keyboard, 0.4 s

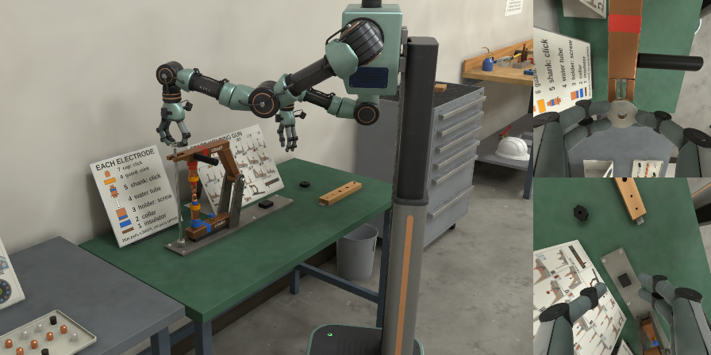R 74 685 2126, 0 100 0, 43 0 -90, 42, tips 0 -30 145, 12 29 147, -12 29 146. L -301 559 1741, 0 100 0, 76 0 -65, 28, tips 0 25 130, 12 -21 131, -12 -20 131. Base. Camera 940, 0 36 93, 100 1 0

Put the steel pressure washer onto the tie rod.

L> a3 f14 x15
